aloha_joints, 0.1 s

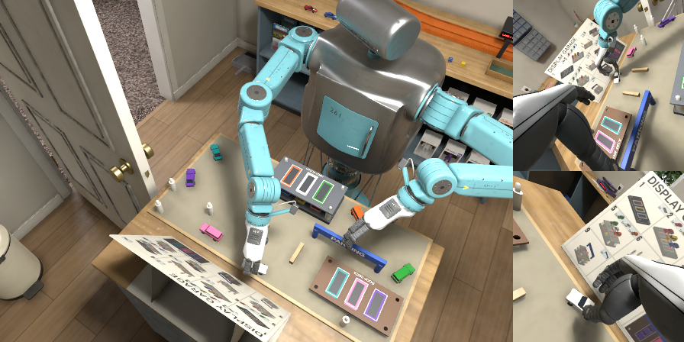R joints 98 -2 -99 47 74 -51 36, 671 40 927, 0 0 -100, 93 37 0, 37, tips 15 21 124, 21 73 125, 4 73 125. L joints 128 69 -107 124 86 -61 32, 472 248 1051, 0 0 -100, -90 44 0, 96, tips 15 25 116, 21 -118 117, 4 -119 118. Torso joints 269. Base. Camera 1009 279 1910, -48 -35 -81, -62 79 2
[2.238, 1.207, -1.869, 2.156, 1.495, -1.060, 0.555, 1.00, 0.015, 0.025, 0.116, 0.021, -0.118, 0.117, 0.004, -0.119, 0.118, 1.707, -0.036, -1.727, 0.820, 1.299, -0.889, 0.629, 0.38, 0.015, 0.021, 0.124, 0.021, 0.073, 0.125, 0.004, 0.073, 0.125, 0.269, 0.000, 0.000, 0.000]

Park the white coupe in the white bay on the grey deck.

[2.241, 1.206, -1.867, 2.156, 1.498, -1.063, 0.556, 1.00, 0.015, 0.025, 0.116, 0.021, -0.118, 0.117, 0.004, -0.119, 0.118, 1.676, -0.036, -1.691, 0.810, 1.254, -0.890, 0.621, 0.38, 0.016, 0.021, 0.124, 0.021, 0.073, 0.125, 0.004, 0.074, 0.125, 0.268, 0.000, 0.000, 0.000]
